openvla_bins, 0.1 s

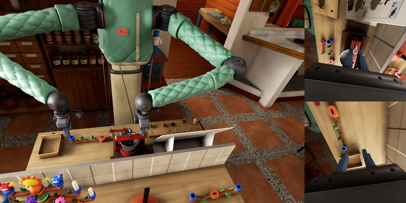R -446 156 936, -8 76 65, 20 65 -73, 43. L -54 160 952, -8 76 64, 20 65 -74, 14. Base. Camera 975, 9 -76 -65

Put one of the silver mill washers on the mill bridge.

128 128 128 128 128 128 99 129 129 129 128 128 128 21 128 128 128
